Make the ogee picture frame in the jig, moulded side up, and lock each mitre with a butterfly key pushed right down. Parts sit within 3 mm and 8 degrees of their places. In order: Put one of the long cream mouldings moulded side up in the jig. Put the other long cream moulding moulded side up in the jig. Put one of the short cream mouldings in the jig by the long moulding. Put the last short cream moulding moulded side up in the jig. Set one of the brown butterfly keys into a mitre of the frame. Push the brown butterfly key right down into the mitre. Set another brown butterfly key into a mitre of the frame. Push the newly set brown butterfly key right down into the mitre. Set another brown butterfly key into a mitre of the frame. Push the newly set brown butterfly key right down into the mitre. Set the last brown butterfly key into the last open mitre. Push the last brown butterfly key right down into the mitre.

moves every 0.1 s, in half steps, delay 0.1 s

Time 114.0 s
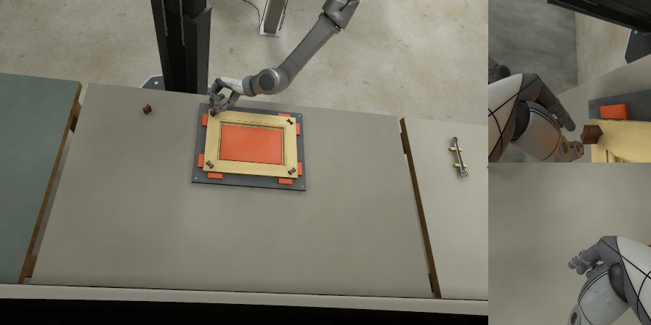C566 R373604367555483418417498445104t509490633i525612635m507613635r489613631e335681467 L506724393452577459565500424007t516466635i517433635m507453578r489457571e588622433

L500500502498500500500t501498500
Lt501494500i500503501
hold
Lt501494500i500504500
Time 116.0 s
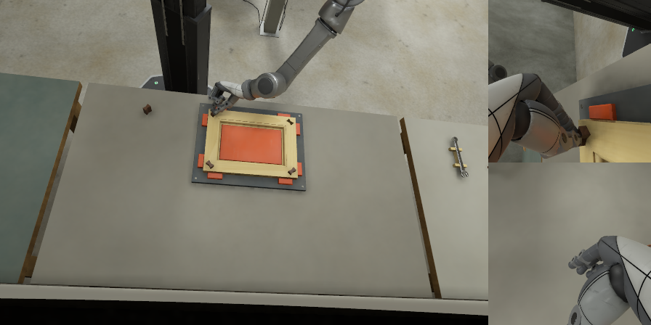C566 R373604367555483418417498445104t509490633i525612635m507613635r489613631e335681467 L506729393451576458565500424000t518455634i518443636m507453573r489455565e588628434

L494492502t501492497
L482472502502498500500t501493497
L448464503502494500500t500498499i501503499m500500502r500500502
L418470507500490498500t498507500i499494500m500500504r500501503
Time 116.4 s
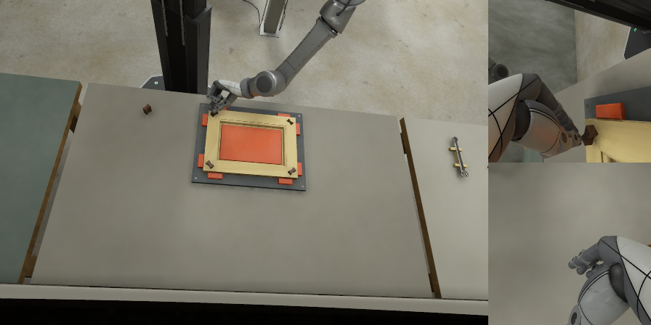C566 R374604367555483418417498445104t509490633i525612635m507613635r489613631e335681466 L504726393452577458566500425000t518454634i518443636m507453575r489456566e588626433

L398484510500488498500t498513500i499488500m500500505r500501504
L394492508502488500500t498513500i498487500r500501503
L394496506502490500500i499492500r500500502
L394498506502490500500
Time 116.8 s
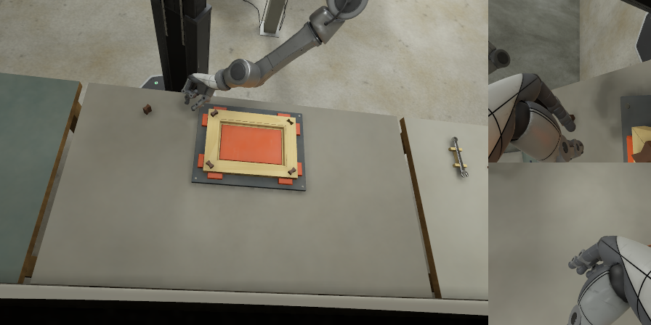C566 R373604367554483418416498445104t509490633i525612635m507613635r489613631e335681467 L483724394457578455572500431008t516467634i517432636m507453580r489457571e585630424

L394498508502488500500i500499500
L394496508502488500500
L400496508502490500500
L410500506500492500500
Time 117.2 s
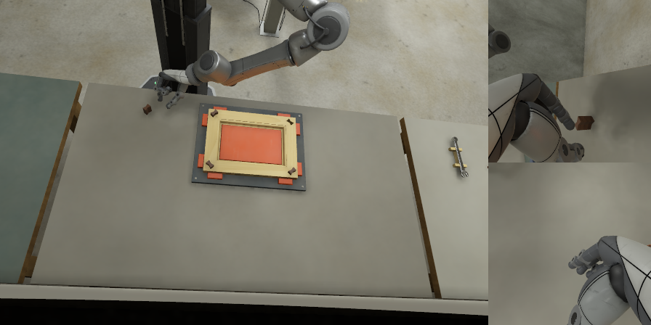C566 R374604367554483418416498445104t509490633i525612635m507613635r489613631e335681466 L461724395461578451578500437011t515469634i517430636m507453580r489457571e574637404

L430508507500494500500
L450516507502496500500
L474522506
L492520504500498500500
